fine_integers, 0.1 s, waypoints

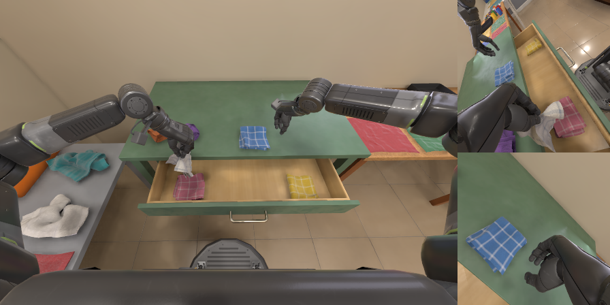R 549 -212 953, -11 -1 -99, 98 17 -11, 22, tips 15 29 124, 21 65 125, 4 65 125, -13 66 122, -28 68 109. L 405 164 971, -4 20 -98, -15 97 21, 0, tips 13 -38 126, 20 -51 126, 3 -53 127, -13 -47 122, -28 -49 109. Base. Head 0 52. Camera 75 0 1418, 60 0 -80, 0 -100 0
54854,-21216,95296,-19776,-23403,1236,2177,1490,2853,12449,2070,6539,12539,410,6521,12523,-1285,6600,12181,-2788,6833,10881,40512,16422,97070,2470,-30948,-3228,0,1256,-3788,12551,2006,-5101,12573,335,-5256,12702,-1257,-4691,12174,-2756,-4891,10949,0,0,0,-8,9066

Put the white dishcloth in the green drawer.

57943,-18926,95304,-20175,-23172,1180,2131,1505,2841,12449,2068,6545,12538,412,6528,12520,-1283,6607,12179,-2794,6837,10879,39243,17442,94754,1491,-31043,-3295,0,1886,-7264,10961,1928,-3290,11804,468,-4073,12101,-1255,-4754,12167,-2768,-4982,10946,5,9,2,-40,9060
